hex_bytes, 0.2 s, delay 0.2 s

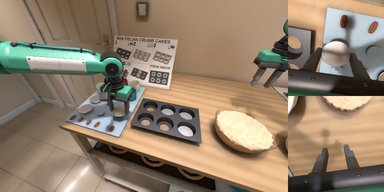R 472 242 390, 0 100 0, -95 0 30, 36. L -108 353 352, -1 100 0, -95 -1 30, 63. Base. Head -1 38. Camera 1255, 0 62 79, 100 0 0

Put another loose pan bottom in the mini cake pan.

800800800800800800AC97DA5947FE80080080075D800800800800800
